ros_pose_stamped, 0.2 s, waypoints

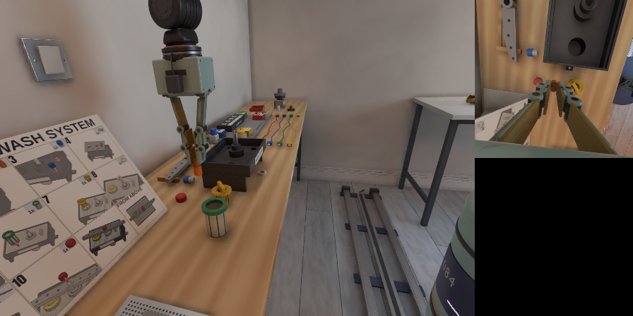R 724 -74 938, 1 2 -100, -100 0 -1, 15. Base. Camera 427 439 1162, 30 -87 -39, -95 -30 -7
pose: {position: {x: 0.7241, y: -0.0744, z: 0.9376}, orientation: {x: -0.706, y: 0.709, z: 0.003, w: 0.009}}
gripper: {position: 0.0146}
base: {forward: 0.0000, left: 0.0000, turn_left: 0.000}

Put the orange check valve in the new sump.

pose: {position: {x: 0.7228, y: -0.1218, z: 0.9581}, orientation: {x: -0.705, y: 0.709, z: 0.001, w: 0.002}}
gripper: {position: 0.0111}
base: {forward: -0.0001, left: -0.0001, turn_left: 0.000}
